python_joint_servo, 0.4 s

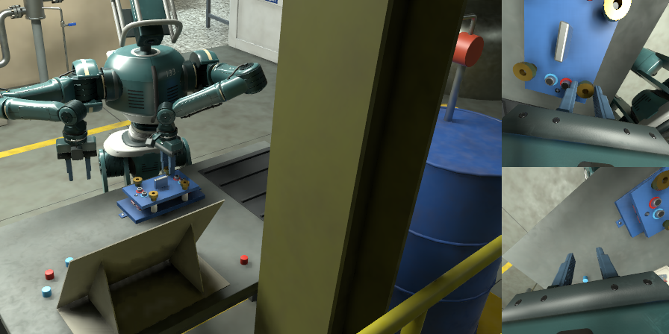R joints 97 73 -89 125 -84 96 59, 358 -298 168, 1 -1 -100, 12 99 -1, 40. L joints 108 10 -112 127 -86 65 42, 262 7 86, 0 1 -100, -94 -34 -1, 30. Torso joints 409. Base. Camera 1831 -435 1041, -78 38 -50, 40 91 6
right.servo_j([1.696, 1.276, -1.545, 2.182, -1.466, 1.672, 1.034])
right.gripper.move(0.040)
left.servo_j([1.889, 0.174, -1.950, 2.208, -1.494, 1.140, 0.733])
left.gripper.move(0.030)
torso.move(0.409)
base.move(0.000, 0.000, 0.000)

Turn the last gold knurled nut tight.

right.servo_j([1.699, 1.275, -1.544, 2.181, -1.463, 1.674, 1.034])
right.gripper.move(0.041)
left.servo_j([1.865, 0.187, -1.928, 2.206, -1.500, 1.168, -0.227])
left.gripper.move(0.025)
torso.move(0.408)
